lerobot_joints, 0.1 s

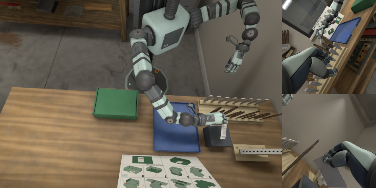R joints 105 28 38 64 -50 -14 -57, 675 -64 1003, 43 72 -55, 29 47 84, 0, tips 13 35 104, 18 44 105, 3 43 106, -10 42 101. L joints 140 62 63 118 48 -20 -71, 463 179 1007, 9 -11 -99, -64 76 -14, 30, tips 12 -18 104, 18 -61 105, 3 -61 105, -10 -62 102. Torso joints 629. Base. Camera 592 -562 1687, -32 27 -91, 51 85 7
{"right_j1.pos": 104.6, "right_j2.pos": 28.2, "right_j3.pos": 37.9, "right_j4.pos": 63.8, "right_j5.pos": -50.5, "right_j6.pos": -14.2, "right_j7.pos": -57.1, "right_grip.pos": 0, "right_thumb_x.pos": 12.9, "right_thumb_y.pos": 34.7, "right_thumb_z.pos": 103.8, "right_index_x.pos": 17.6, "right_index_y.pos": 44.1, "right_index_z.pos": 105.2, "right_middle_x.pos": 3.4, "right_middle_y.pos": 42.6, "right_middle_z.pos": 105.8, "right_ring_x.pos": -10.5, "right_ring_y.pos": 42.0, "right_ring_z.pos": 101.1, "left_j1.pos": 140.0, "left_j2.pos": 62.0, "left_j3.pos": 62.6, "left_j4.pos": 117.9, "left_j5.pos": 47.8, "left_j6.pos": -19.7, "left_j7.pos": -70.8, "left_grip.pos": 38, "left_thumb_x.pos": 12.3, "left_thumb_y.pos": -17.8, "left_thumb_z.pos": 104.2, "left_index_x.pos": 17.6, "left_index_y.pos": -60.6, "left_index_z.pos": 105.4, "left_middle_x.pos": 3.1, "left_middle_y.pos": -61.0, "left_middle_z.pos": 105.1, "left_ring_x.pos": -10.4, "left_ring_y.pos": -61.5, "left_ring_z.pos": 102.3, "t1.pos": 628.8, "forward.pos": 0.0, "left.pos": 0.0, "turn_left.pos": 0.0}

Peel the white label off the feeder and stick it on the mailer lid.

{"right_j1.pos": 108.9, "right_j2.pos": 33.9, "right_j3.pos": 37.4, "right_j4.pos": 70.3, "right_j5.pos": -49.3, "right_j6.pos": -16.4, "right_j7.pos": -59.0, "right_grip.pos": 0, "right_thumb_x.pos": 13.6, "right_thumb_y.pos": 44.1, "right_thumb_z.pos": 100.0, "right_index_x.pos": 17.4, "right_index_y.pos": 38.6, "right_index_z.pos": 103.0, "right_middle_x.pos": 3.9, "right_middle_y.pos": 38.8, "right_middle_z.pos": 103.8, "right_ring_x.pos": -10.5, "right_ring_y.pos": 41.7, "right_ring_z.pos": 100.9, "left_j1.pos": 139.9, "left_j2.pos": 62.0, "left_j3.pos": 62.6, "left_j4.pos": 117.9, "left_j5.pos": 47.7, "left_j6.pos": -19.6, "left_j7.pos": -70.8, "left_grip.pos": 38, "left_thumb_x.pos": 12.4, "left_thumb_y.pos": -17.5, "left_thumb_z.pos": 104.2, "left_index_x.pos": 17.6, "left_index_y.pos": -60.5, "left_index_z.pos": 105.0, "left_middle_x.pos": 3.1, "left_middle_y.pos": -61.1, "left_middle_z.pos": 105.1, "left_ring_x.pos": -10.5, "left_ring_y.pos": -61.8, "left_ring_z.pos": 102.3, "t1.pos": 629.3, "forward.pos": -0.1, "left.pos": -0.1, "turn_left.pos": 0.0}
